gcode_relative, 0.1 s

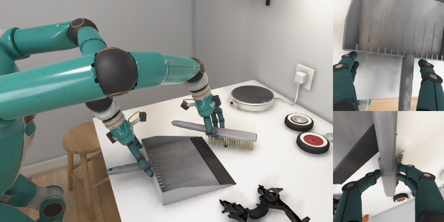R 707 -221 57, 34 -10 -94, 64 76 14, 30, tips 0 -23 145, 12 24 146, -12 24 146. L 445 -225 38, 37 -11 -92, 0 -99 12, 126, tips 0 75 145, 12 -74 147, -12 -74 147. Camera 320 -840 568, 28 81 -51, 93 -36 -6

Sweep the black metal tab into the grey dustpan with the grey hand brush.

T1 G91 G1 X-2.4 Y-2.1 Z-0.1 A0.0 B0.1 C-4.6 S15.2
T2 G91 G1 X0.0 Y-0.1 Z0.0
